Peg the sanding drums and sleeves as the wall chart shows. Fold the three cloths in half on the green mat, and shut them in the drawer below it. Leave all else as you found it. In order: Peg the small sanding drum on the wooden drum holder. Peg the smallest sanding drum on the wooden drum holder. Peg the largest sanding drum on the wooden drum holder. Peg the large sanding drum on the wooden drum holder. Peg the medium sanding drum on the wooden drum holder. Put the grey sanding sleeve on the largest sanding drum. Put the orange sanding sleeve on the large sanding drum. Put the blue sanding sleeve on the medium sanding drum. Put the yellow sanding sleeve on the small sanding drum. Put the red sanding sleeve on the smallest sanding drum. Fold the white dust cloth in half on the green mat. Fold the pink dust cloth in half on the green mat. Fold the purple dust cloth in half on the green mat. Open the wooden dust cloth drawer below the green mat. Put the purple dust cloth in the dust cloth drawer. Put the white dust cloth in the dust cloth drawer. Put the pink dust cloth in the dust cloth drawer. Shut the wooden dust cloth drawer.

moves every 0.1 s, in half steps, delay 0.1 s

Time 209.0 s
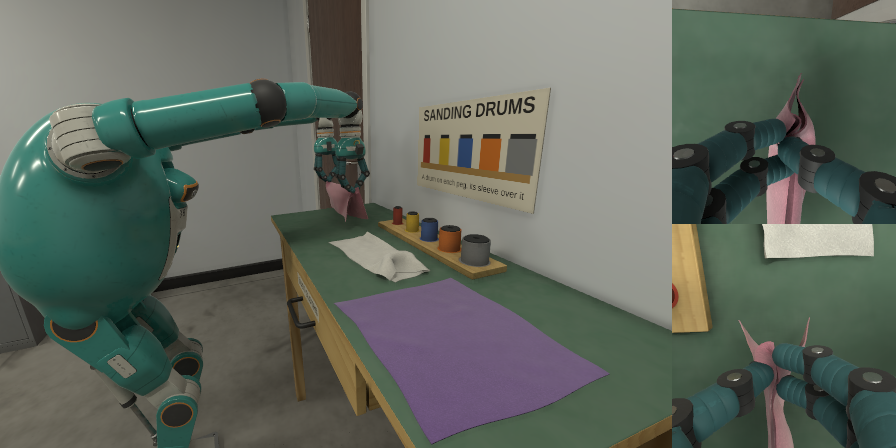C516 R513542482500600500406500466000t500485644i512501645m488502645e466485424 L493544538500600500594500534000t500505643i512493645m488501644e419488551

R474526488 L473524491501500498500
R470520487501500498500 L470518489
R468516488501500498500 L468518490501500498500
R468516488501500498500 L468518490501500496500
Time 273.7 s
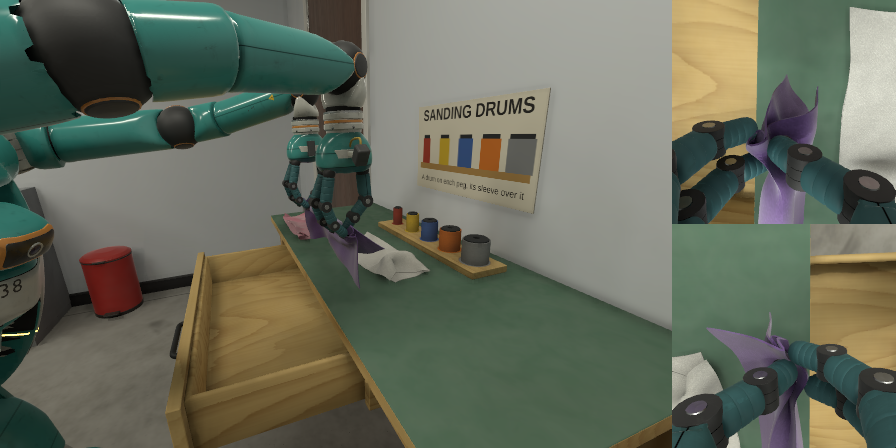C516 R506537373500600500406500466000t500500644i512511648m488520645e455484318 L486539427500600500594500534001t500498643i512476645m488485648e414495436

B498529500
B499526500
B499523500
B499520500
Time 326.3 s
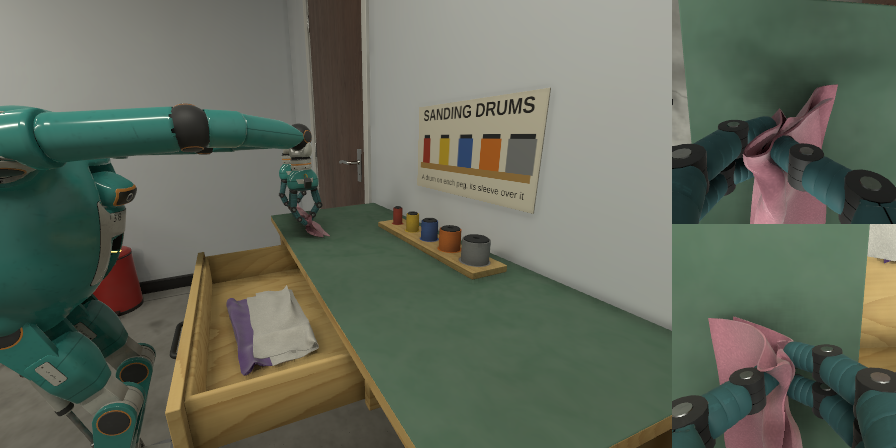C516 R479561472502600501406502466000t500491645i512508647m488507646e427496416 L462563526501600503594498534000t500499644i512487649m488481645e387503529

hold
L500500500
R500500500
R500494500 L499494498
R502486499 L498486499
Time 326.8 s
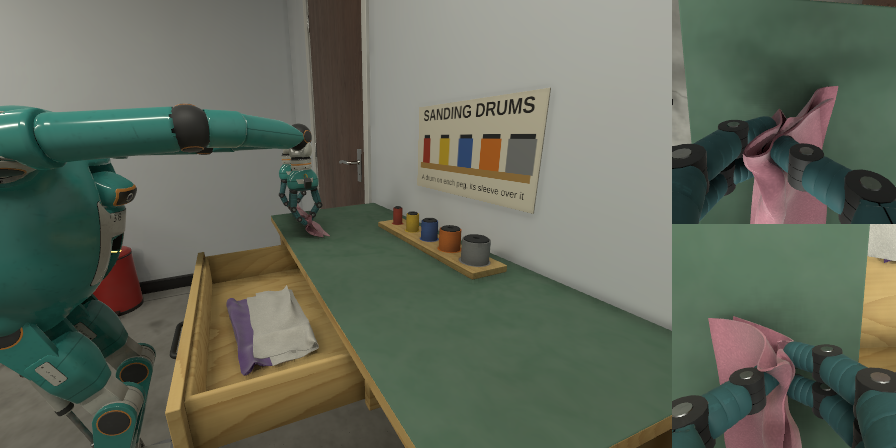C516 R479561472502600501406502466000t500491645i512508647m488507646e427496417 L462563526501600503594498534000t500499644i512487649m488481645e387504529

R502478501501500502500 L498476501498500501500
R502470501 L498470499
R502460499499498502500 L495462497496500501500
R499452498 L491452496
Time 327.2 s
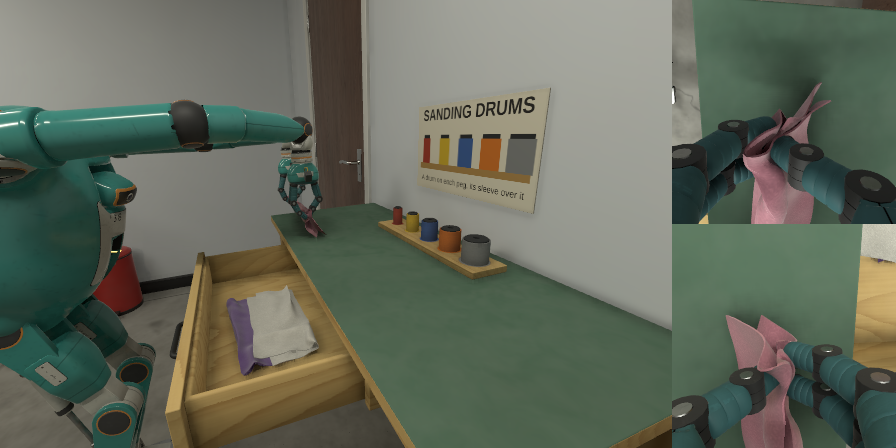C516 R479555472501600501406501466000t500491645i512508647m488507646e427494418 L462557526501600502594499534000t500499644i512487649m488481645e387501530

R491452496499500502500 L484450496
R484452494 L480454493499502502500
R481462493 L480462493
R485472492 L483470492500500500500
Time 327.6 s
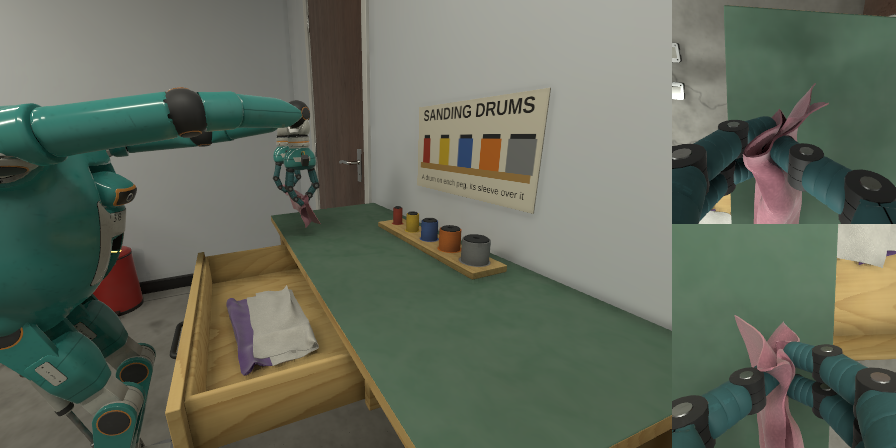C516 R477545471500600500406500466000t500491645i512508647m488507646e427488417 L458547525500600500594500534000t500499644i512487649m488481645e385497535

R488482495 L486480495
R491486496 L491486498
L495492497
R498496499
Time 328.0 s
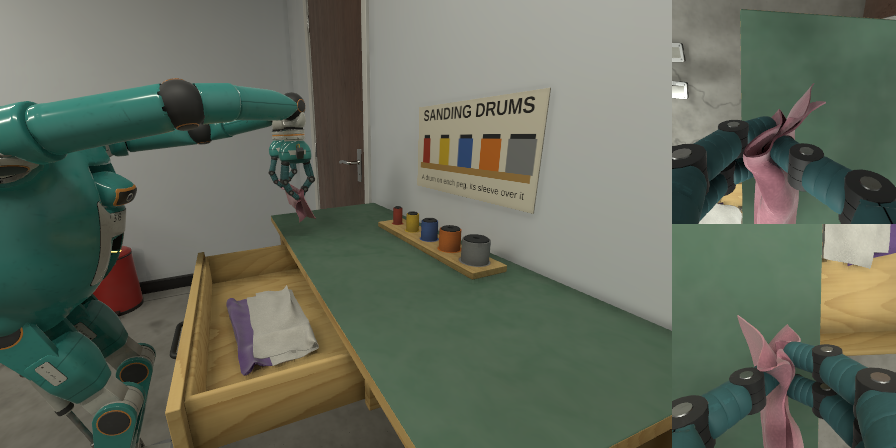C516 R474541470500600500406500466000t500491645i512508647m488507646e427485413 L456543524500600500594500534000t500499644i512487649m488481645e383495539

R500500500
hold
hold
hold
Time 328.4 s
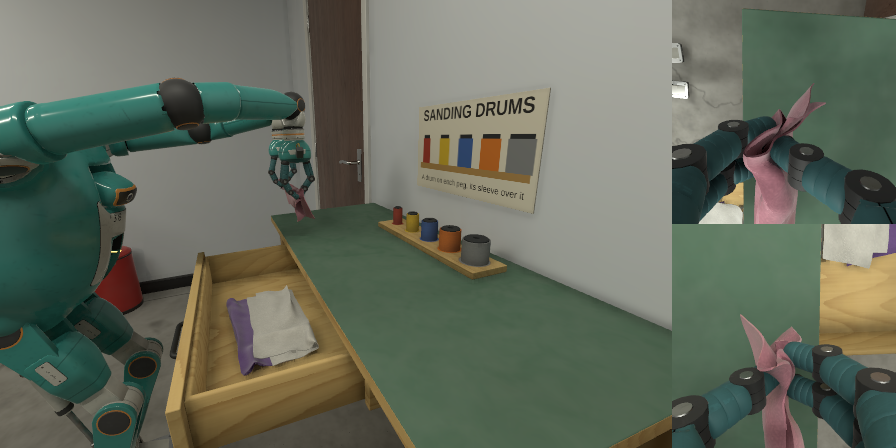C516 R474541470500600500406500466000t500491645i512508647m488507646e427485412 L456543523500600500594500534000t500499644i512487649m488481645e383494539

R500500500
hold
B500497500
B499492500
B498488500
B498484500
B498481500
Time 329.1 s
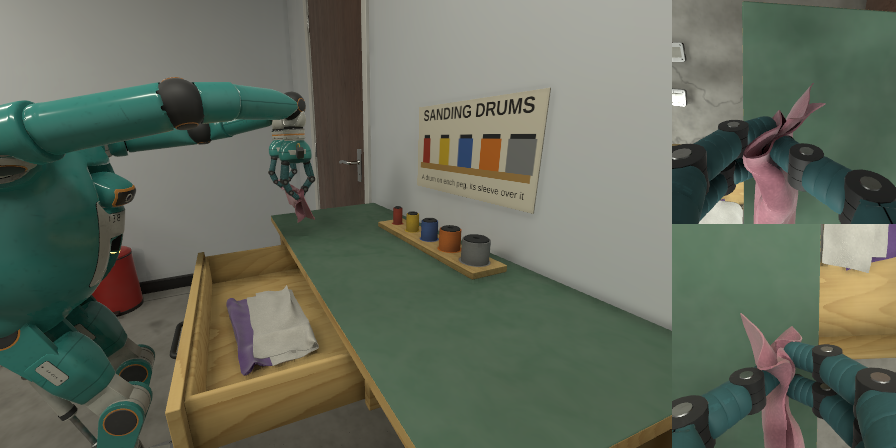C516 R475541467500600500406500466000t500491645i512508647m488507646e428485410 L456543521500600500594500534000t500499644i512487649m488481645e383495536

B497478500
B497475499
B497472499
B496470500
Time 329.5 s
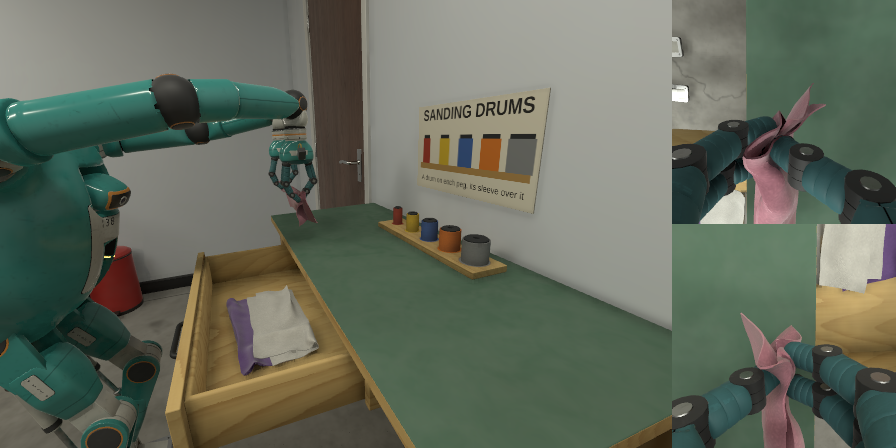C516 R477541458500600500406500466000t500491645i512508647m488507646e430485400 L458543511500600500594500534000t500499644i512487649m488481645e386495527

B496468500
B496465500
L500500500 B496464500
B496463499
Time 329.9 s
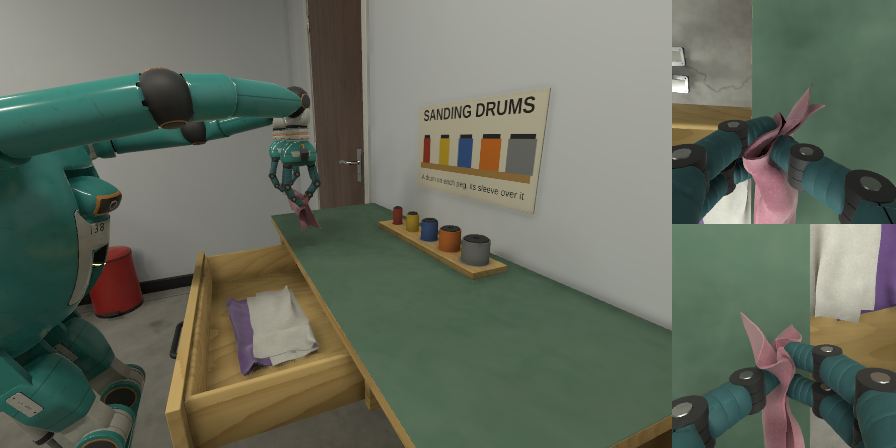C516 R480541444500600500406500466000t500491645i512508647m488507646e433485386 L461543498500600500594500534000t500499644i512487649m488481645e389494513

B495462499
B495461500
B495462500
B496462499
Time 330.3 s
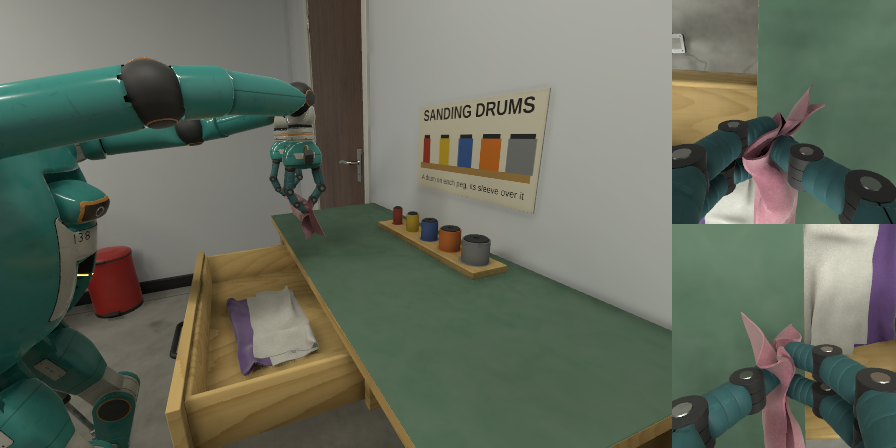C516 R484541427500600500406500466000t500491645i512508647m488507646e437485370 L465543481500600500594500534000t500499644i512487649m488481645e393495497

B496463499
B496464500
B495466500
B496468500
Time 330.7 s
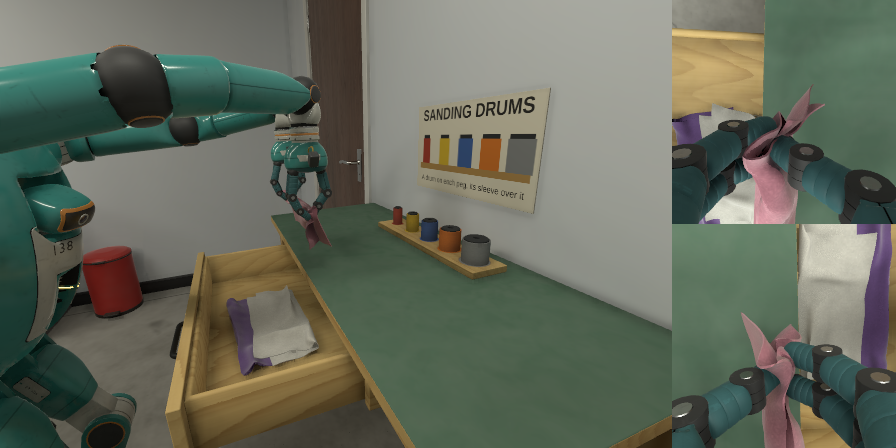C516 R488541411500600500406500466000t500491645i512508647m488507646e440485354 L469543465500600500594500534000t500499644i512487649m488481645e397495480

B496470500
B497472500
B497474499
B497478499
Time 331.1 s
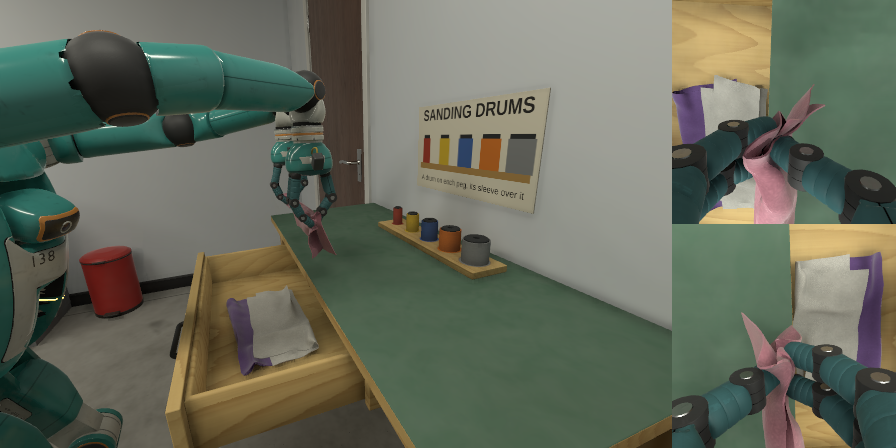C516 R491541398500600500406500466000t500491645i512508647m488507646e443485341 L472543451500600500594500534000t500499644i512487649m488481645e399495467

B498482500
B498485500
B499488500
B499492500
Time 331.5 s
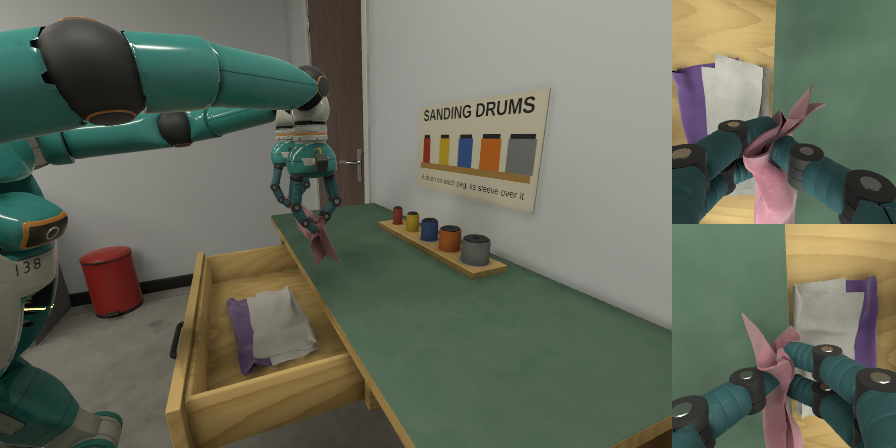C516 R492541389500600500406500466000t500491645i512508647m488507646e445485332 L474543443500600500594500533000t500499644i512487649m488481645e401494459

hold
hold
hold
hold
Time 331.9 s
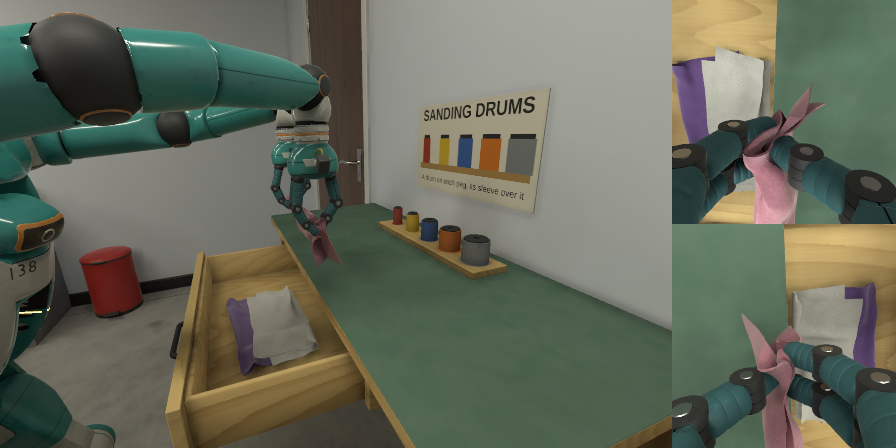C516 R493541387500600500406500466000t500491645i512508647m488507646e445485330 L474543441500600500594500533000t500499644i512487649m488481645e402495457

hold
hold
hold
hold
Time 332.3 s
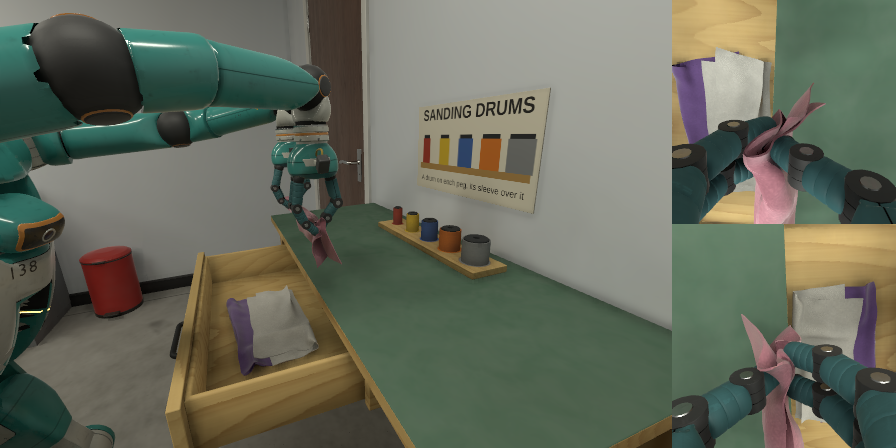C516 R493541387500600500406500466000t500491645i512508647m488507646e445485330 L474543441500600500594500533000t500499644i512487649m488481645e402495457

hold
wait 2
R496502499 L496502499
R489502497 L489502497
R482504494 L482504496
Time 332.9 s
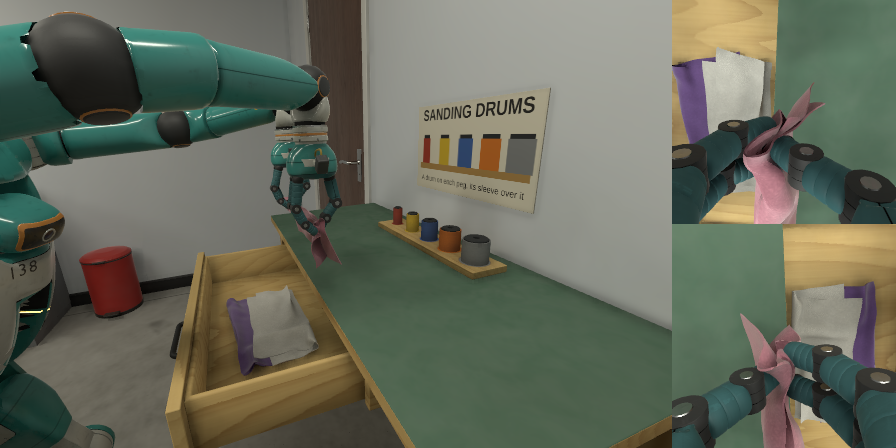C516 R492541387500600500406500466000t500491645i512508647m488507646e446485330 L474543441500600500594500533000t500499644i512487649m488481645e402495457

R478506494 L478504496
R471510493 L471510493
R467514492 L464514491
R466524490 L464522491
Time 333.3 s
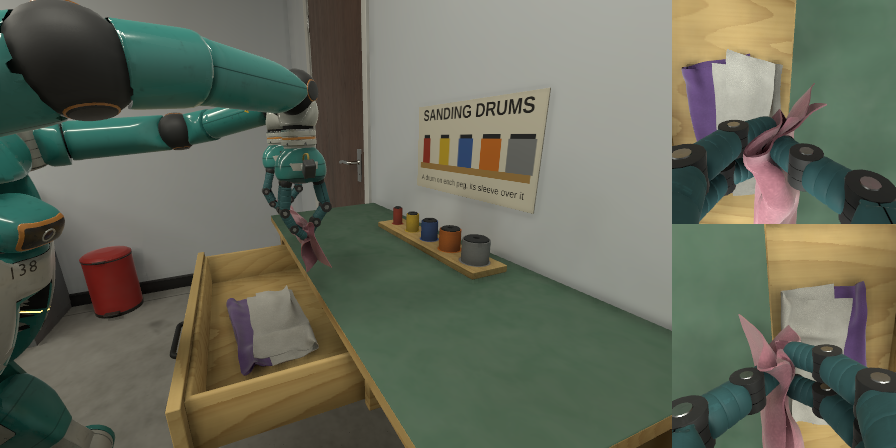C516 R487543386500600500406500466000t500491645i512508647m488507646e447484324 L468545440500600501594500533000t500499644i512487649m488481645e399496463

R468534490 L469532492
R478542494 L478542494
R486544495 L487546497
R491548496 L491550498
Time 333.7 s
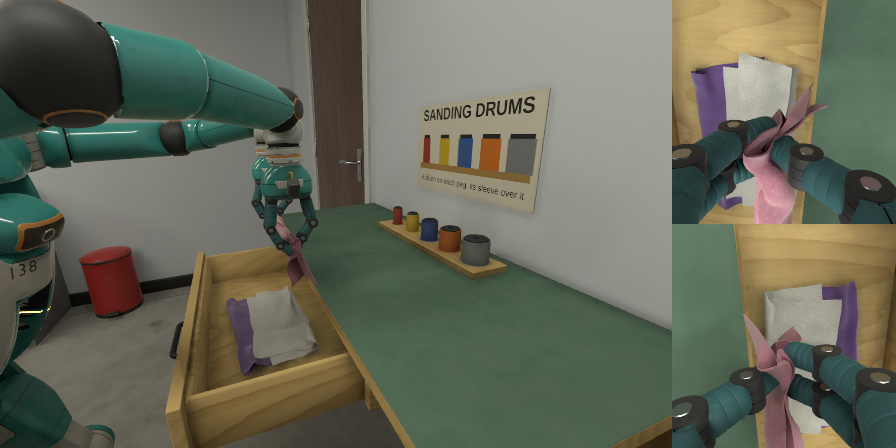C516 R481551385500600500406500466000t500491645i512508647m488507646e448486319 L462552438500600500594500533000t500499644i512487649m488482645e395501469

R491548496 L493548498
R493546498 L493546498
R495542497 L495540497
R495534497 L495534497
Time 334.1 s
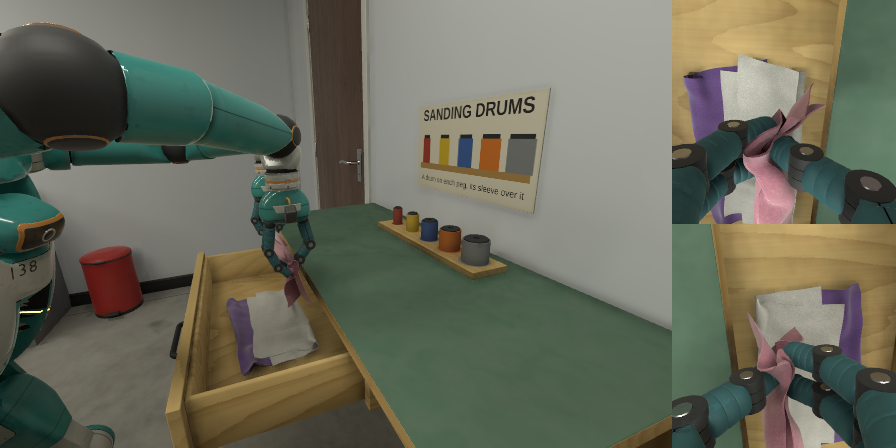C516 R479561384500600500406500466000t500491645i512508647m488507646e448491317 L461563437500600500594500533000t500499644i512487649m488481645e393506471

R496526499 L496526499
R496518499 L496520499
R498514499 L498514501
L500508500
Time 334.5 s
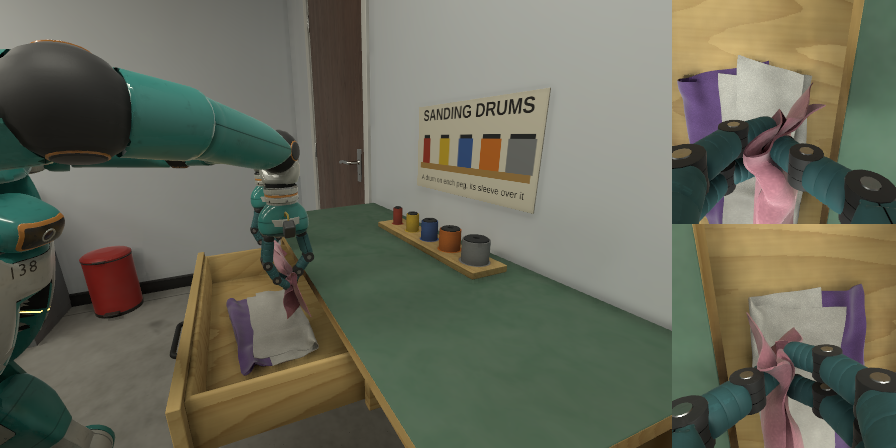C516 R478566384500600500406500466000t500491645i512508647m488507646e449493317 L460568437500600500594500533000t500499644i512487649m488482645e393509471

hold
R500500500
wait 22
R500504500 L500502500
R500508500 L500506500
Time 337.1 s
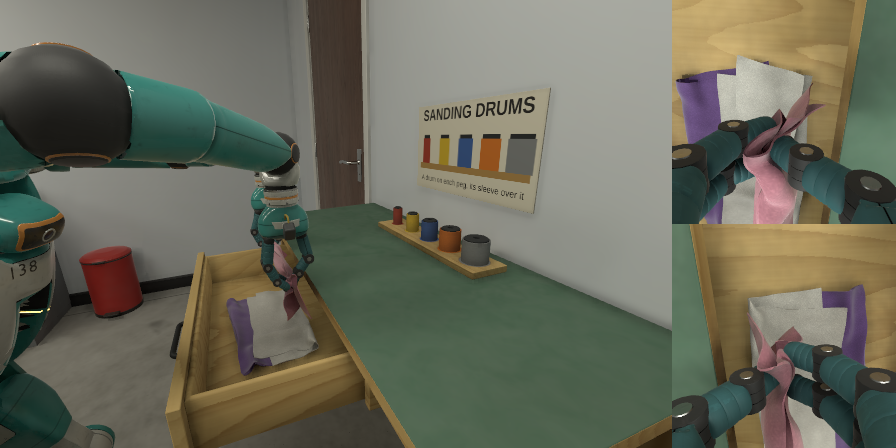C516 R478567384500600500406500466000t500491645i512508647m488507646e449494317 L460569437500600500594500533000t500499644i512487649m488482645e393510471

R502512499 L502514499
R502516501 L502518501
R502522501 L503522503
R504526501 L503524503500498500500
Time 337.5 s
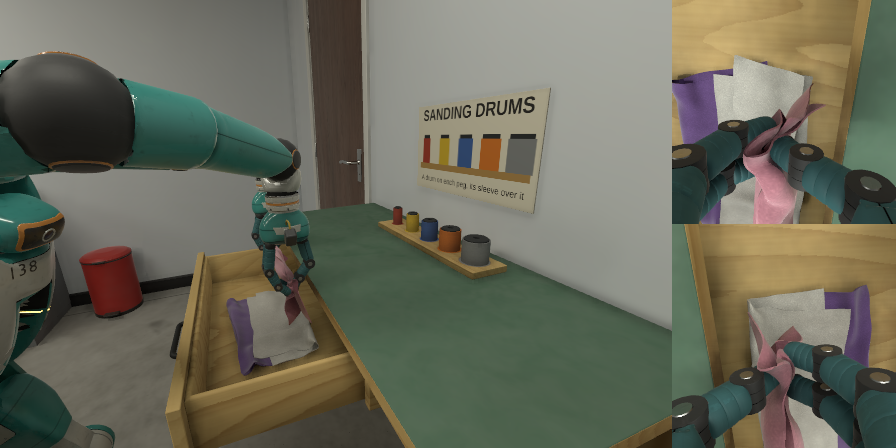C516 R479570384500600500406500466000t500491645i512508647m488507646e449495317 L460572437500600500594500533000t500499644i512487649m488482645e393511471

R504530501 L502528501
R500532500 L500532500
R493530498 L493532498
R486526495 L486528495
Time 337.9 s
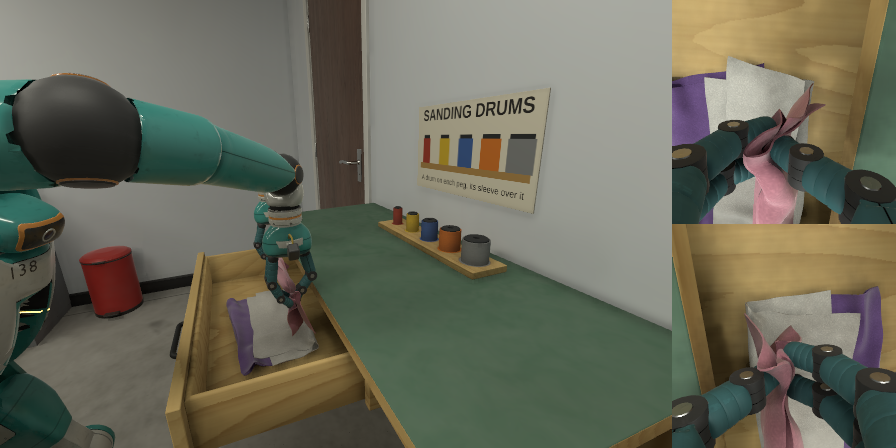C516 R479576384500600500406500466000t500491645i512508647m488507646e449499319 L460578437500600500594500534000t500499644i512487649m488482645e393514470

R481524493 L481524493
R477522490 L477522492
R475520490 L475522492
R475518490501498502500 L475518492499500502500
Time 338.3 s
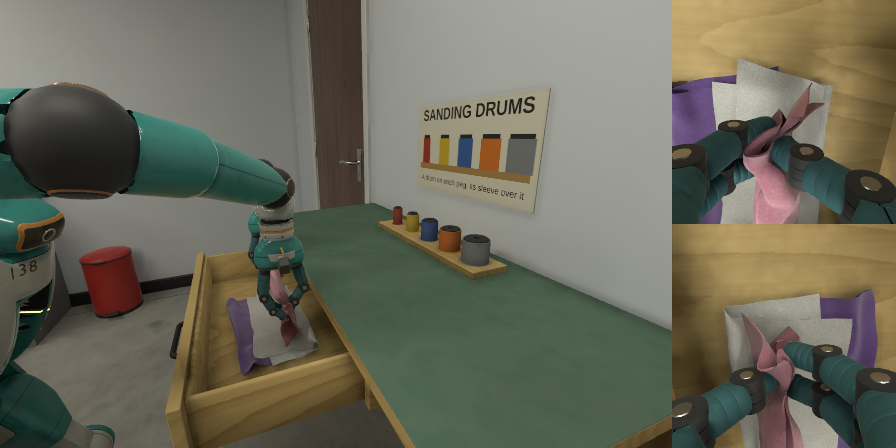C516 R475582382500600500406500466000t500491645i512508647m488507646e449501316 L456583436500600500594500534000t500499644i512487649m488482645e391517472

R475518490 L473516491
R472516489499500504500 L472516489499500502500
R472514489 L473516491499500504500
R472514489499500502500 L473516491
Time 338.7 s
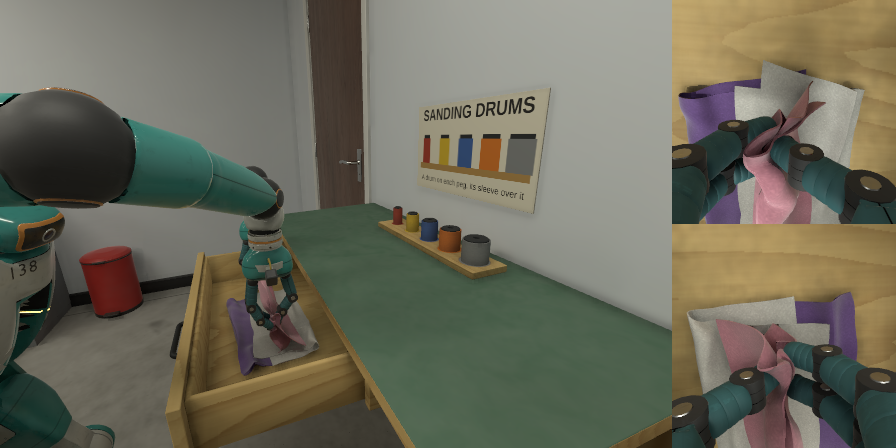C516 R469585380498600500406498466000t500491645i512508647m488507646e449502314 L450587433498600499594502534000t500499644i512487649m488482645e388519474

R473516491499500504500 L473516491499500504500
R473516491497500505500 L473516491
R472516489497500505500 L473516491499500504500
R472516489499500504500e501500496 L473518491497500505500
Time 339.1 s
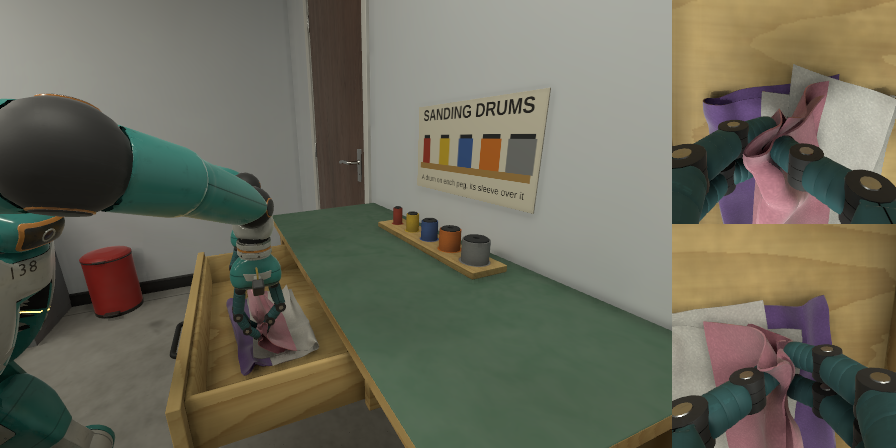C516 R463589378495600498406495466000t500491645i512508647m488507646e449504312 L444591431496600499594504534000t500499644i512487649m488482645e386521476

R475516490499500504500 L475518490497500505500
R475516492497500505500 L475518490499500504500
R477518492497500505500 L477518492499502504500
R480518493499500504500 L481518493497500505500
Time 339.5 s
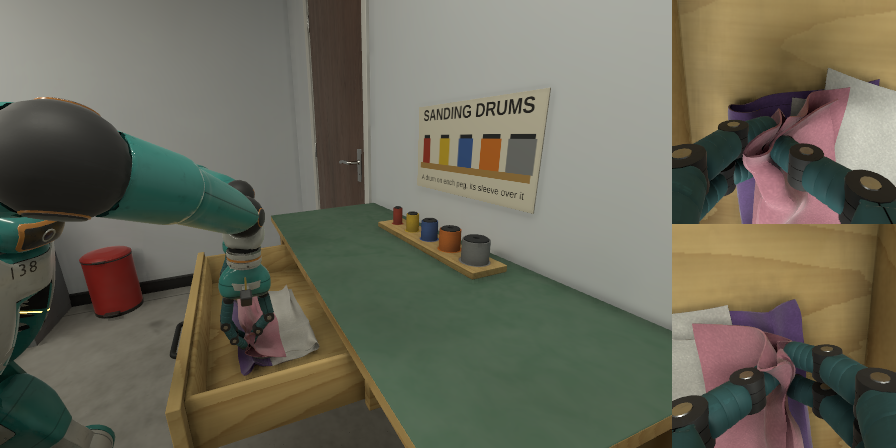C516 R457592376492600497406491466000t500491645i512508647m488507646e449504311 L438594429492600497594508534000t500499644i512487649m488482645e384524477

R484516494499500504500 L486514495497500505500
R488514495499500504500 L489512497499500504500
R493510496 L491510496
R495506497499500502500 L493508498499500502500
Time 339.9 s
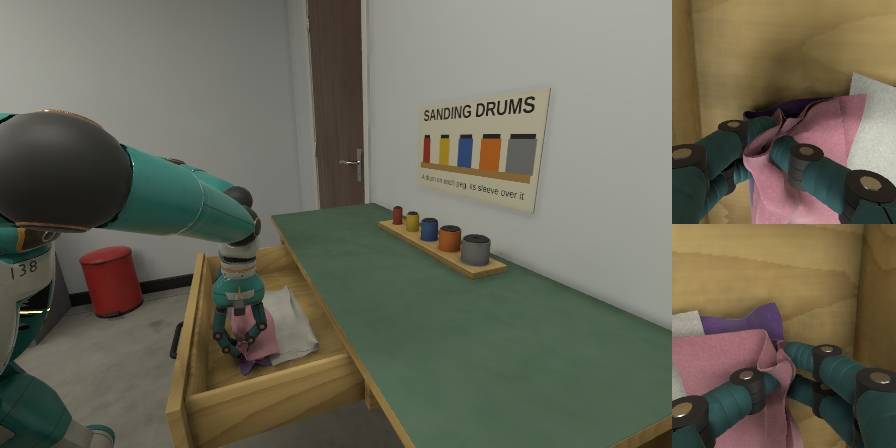C516 R454596375489599496407488466000t500491645i512508647m488507646e449507310 L435597428489599496593512534000t500499644i512487649m488482645e384526477

hold
hold
R500500500 L500500500
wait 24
Rt500516492m500489495 Lt500488493
Rt500507495i500494496m500496497 Lt500498497i500512495m500502500
Rt500493499i500507499m500509500 Lt500514501i500498497m500497501
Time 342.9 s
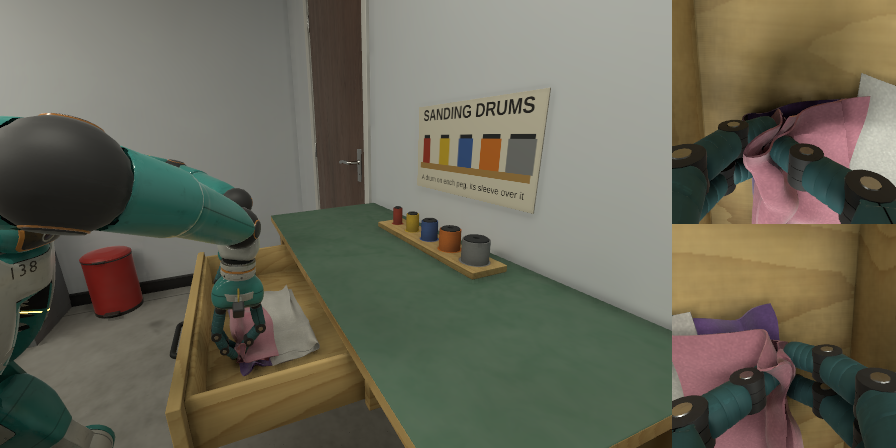C516 R453596374488599496407487466000t500491645i512508647m488507646e449507310 L434598428488599496593513534000t500500644i512487649m488482645e383527477

Rt500485500i500515499m500516500 Lt500524502i500490498m500495502
Rt500483501i500517500m500517501 Lt500525502i500487499m500494502
Lt500516501i500489500m500496501
Rt500495500i500505500m500505500 Lt500506500i500495500
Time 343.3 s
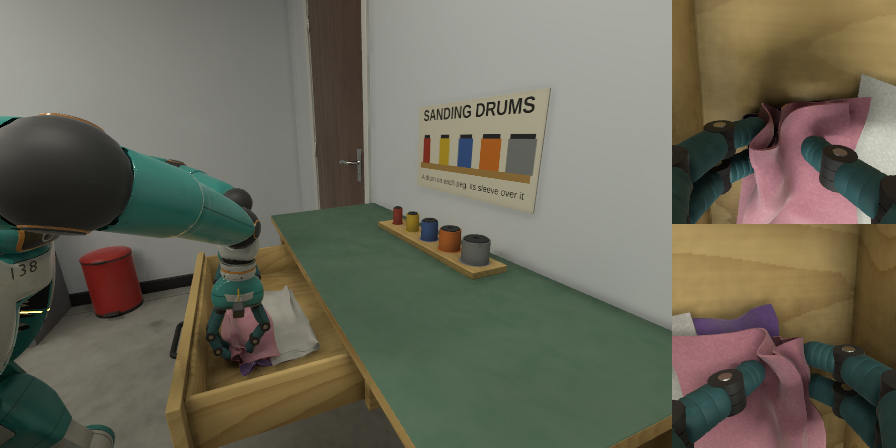C516 R453596374488599496407487466027t500477645i512521646m488522646e449507310 L434598428488599496593513534028t500523646i512479647m488477647e383527477

Ri500501500m500501500
Rt500501500 L502498499t500499500
R502498501
hold
hold
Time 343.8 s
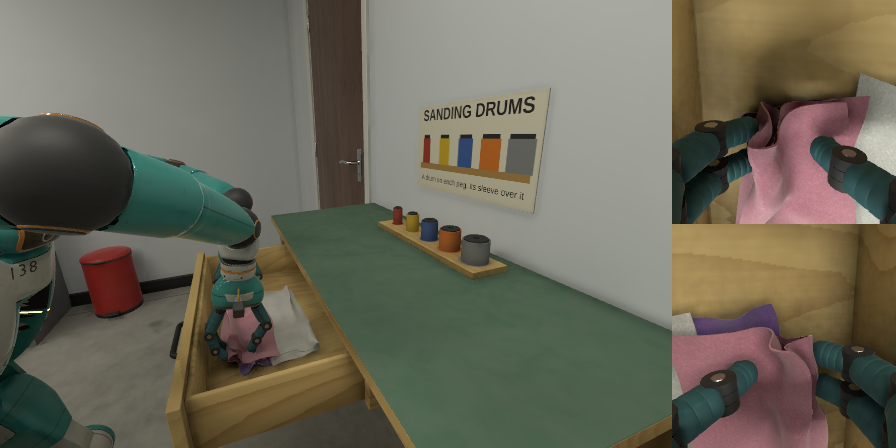C516 R453596374488599496407487466032t500475645i512524646m488524646e449507310 L435598428488599496593513534032t500525646i512476647m488476647e383526477

R500498500 L500498500
R502496499 L502496501
R502494499 L502494501
R500494500 L500494500
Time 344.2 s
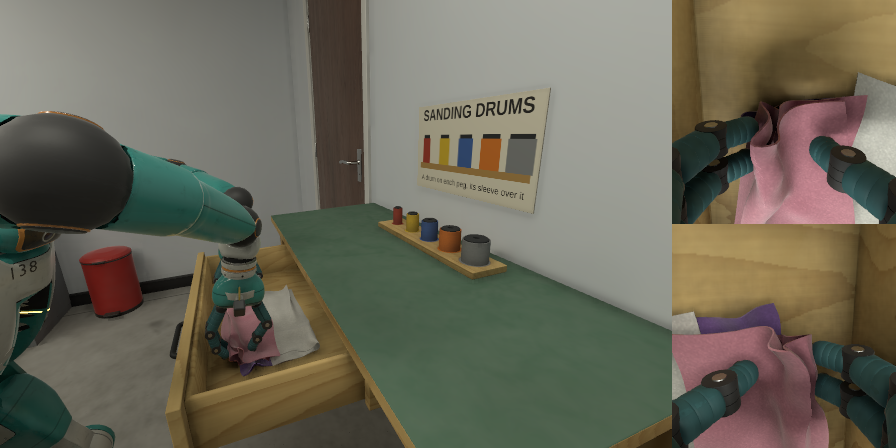C516 R454595374488599496407487466032t500475645i512524646m488524646e449507310 L435597428488599496593513534032t500525646i512476647m488476647e384526477

R500494500 L500494500
R500492500 L500492500
R500490500 L500488500
R500484500 L500484500
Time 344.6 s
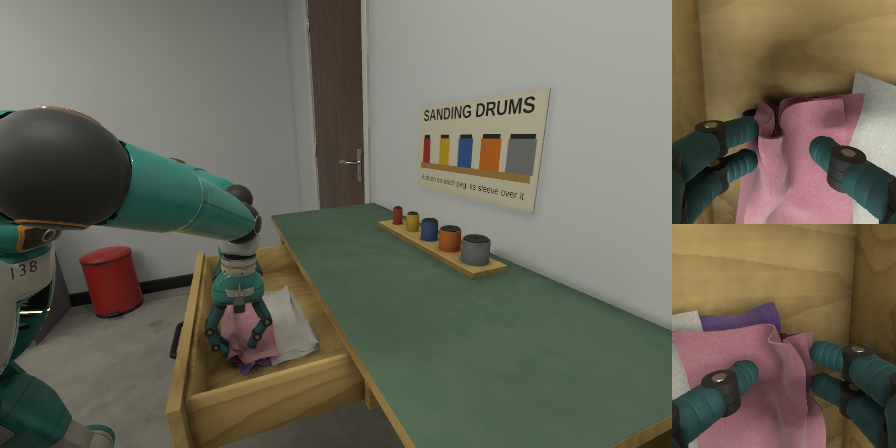C516 R454594374488599496407488466032t500475645i512524646m488524646e449506310 L435596428488599496593513534032t500525646i512476647m488476647e384525477

R498478501499500502500 L498478501501500502500
R498468501 L498468501
R500462500 L500462500499500502500
R500460500501500502500 L499460498
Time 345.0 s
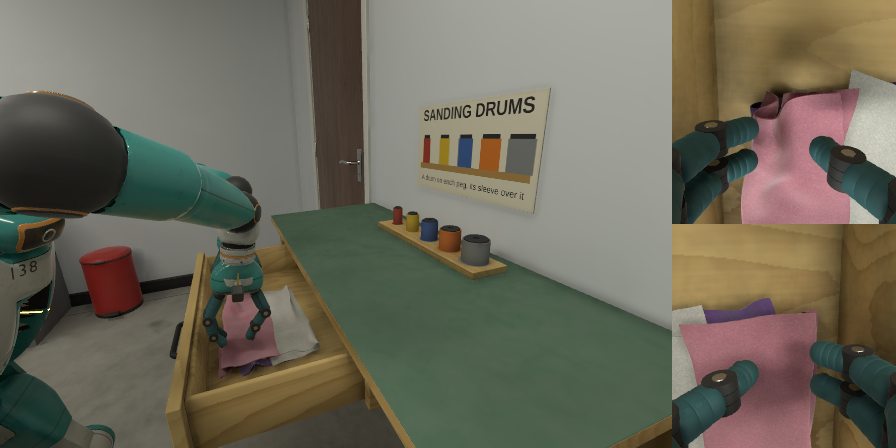C516 R453588375487599495407487466032t500475645i512524646m488524646e449503309 L435590428487599496593513534032t500525646i512476647m488476647e384523477

R500462500 L498460499
R500462500499500498500 L500460500501500498500
R500460500501500496500 L501460502503500495500
R502460501502500493500 L500460500502500493500
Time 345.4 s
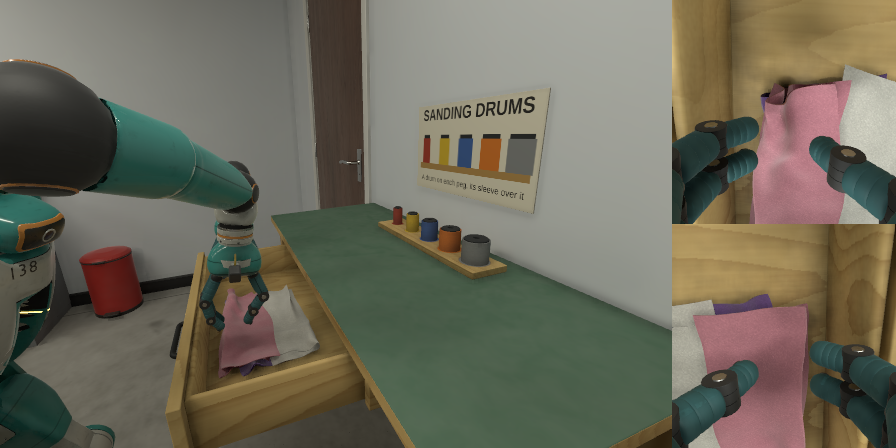C516 R453579375488599495407487466032t500475645i512524646m488524646e449499308 L435581428488599496593513534032t500525646i512476647m488476647e384519479

R503460503504500491500 L500460500504500491500
R502462501503500489500 L501460502504500491500
R502462501503500489500 L501462502504500491500
R502468501504500491500 L500468500504500491500
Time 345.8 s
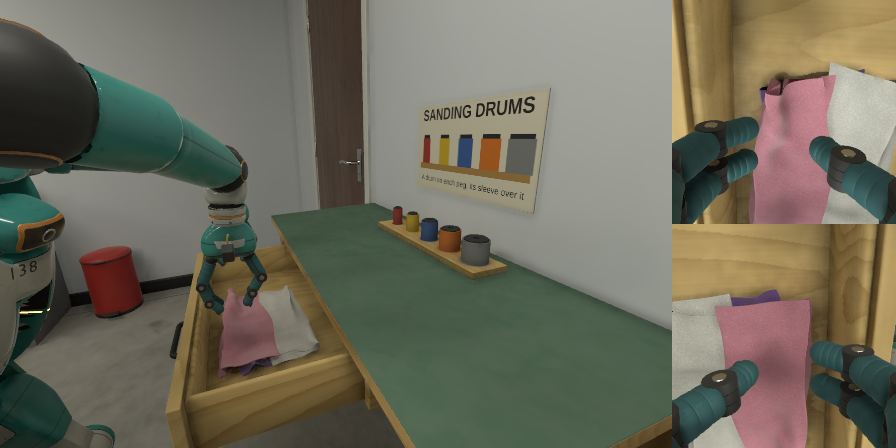C516 R454571375495600498406495466032t500475645i512524646m488524646e449493305 L435573428495600498594505534032t500525646i512476647m488476647e383514481

R502476501502500493500 L500476500502500493500
R501484502 L500482500501500496500
R501488502501500498500 L500488500
hold
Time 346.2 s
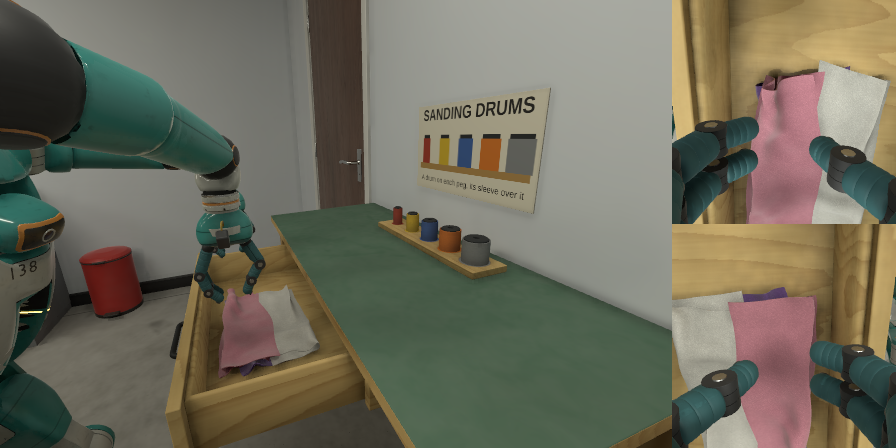C516 R454566375499600500406499466032t500475645i512524646m488524646e448490304 L435568428500600500594500534032t500525646i512476647m488476647e382511482

hold
hold
L502504499501500502500t500495500i500505500m500505500
L502510499499500504500
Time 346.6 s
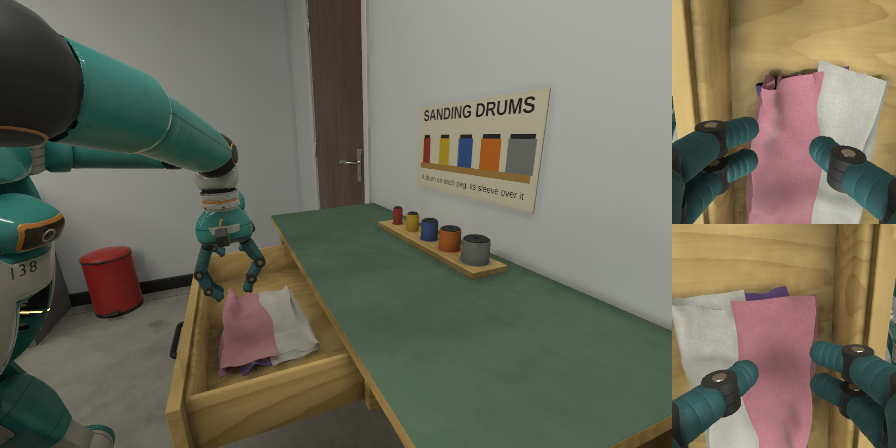C516 R454565375500600500406500466032t500475645i512524646m488524646e448489304 L435567429500600500594500534032t500525646i512476647m488476647e382511482

L504516499496500507500t500495500i500505500m500505500
L504524499495500512500t500495500i500505500m500505500
L506532498494500516500t500495500i500505500m500505500
L508540498493500519500t500495500i500505500m500505500
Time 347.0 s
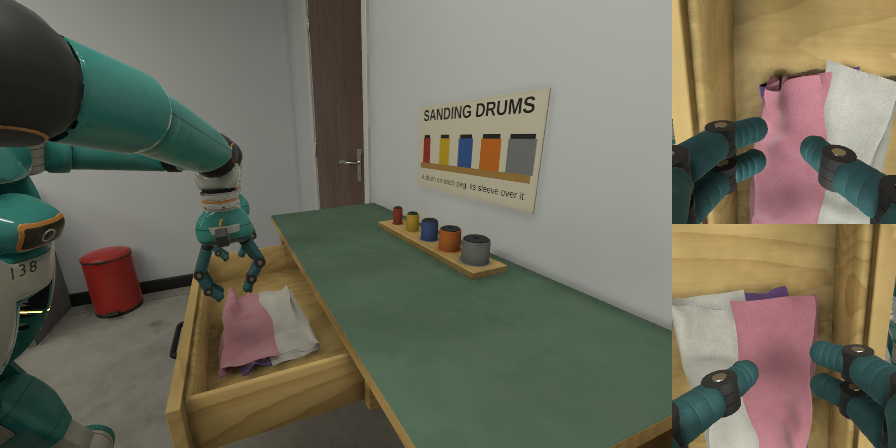C516 R454565375500600500406500466032t500475645i512524646m488524646e448489304 L436572428492600497594508534019t500518645i512482647m488482647e384513481

L508542498493500520500t500495500i500505500m500505500
L506542498493500520500t500495500i500505500m500505500
L508542498493500520500t500495500i500505500m500505500
L508542498493500520500t500495500i500505500m500505500
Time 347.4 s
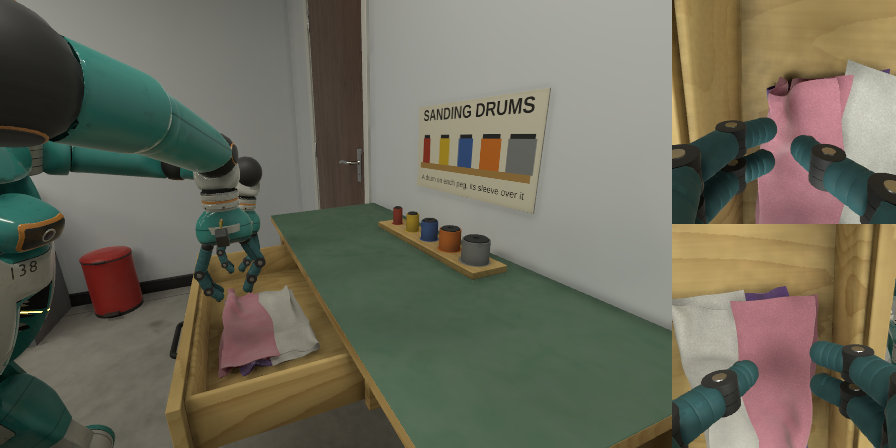C516 R454565375500600500406500466032t500475645i512524646m488524646e448489304 L437581428477597492591525533007t500512645i512488647m488488647e388518475

L503542497493500519500t500495500i500505500m500505500
L501542496494500516500t500495500i500505500m500505500
L497534497497500511500t500498499i500502499m500502499
L495526497498500507500t500491496i500508497m500508497
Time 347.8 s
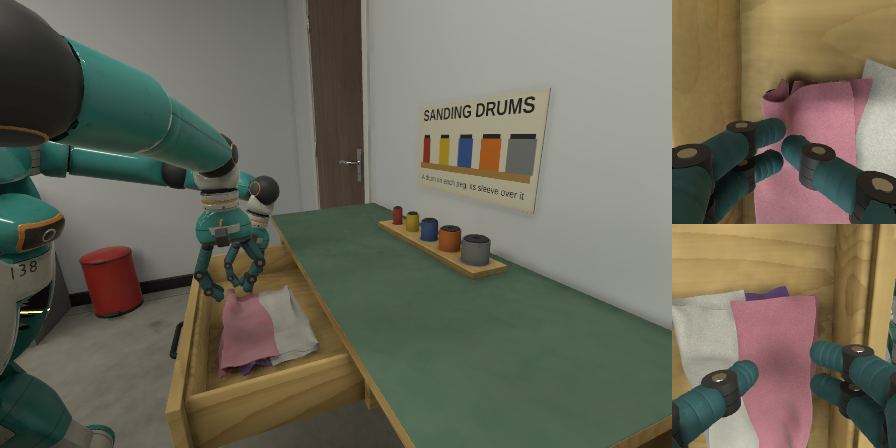C516 R454565375500600500406500466032t500475645i512524646m488524646e448489304 L437589427464592487587538531000t500506646i512494647m488493647e392523468

L493518498t500483491i500514494m500514494
L496514499t500478487i500518491m500518491
L494512500499500502500t500485491i500512494m500512494
L491514496499500504500t500492496i500506497m500506497
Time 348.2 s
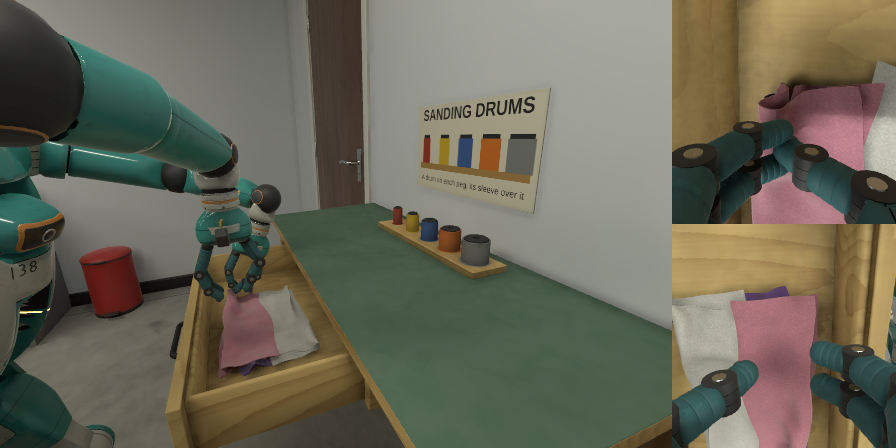C516 R454565376500600500406500466032t500475645i512524646m488524646e448489304 L436593426462591486586541531000t500502643i512498645m488498645e392526467

L488516495499500504500t500499500i500501500m500501500
L488516495499500504500t500498499i500502499m500502499
L489516497497500505500t500488494i500510496m500509496
L489514497t500480487i500517491m500516491
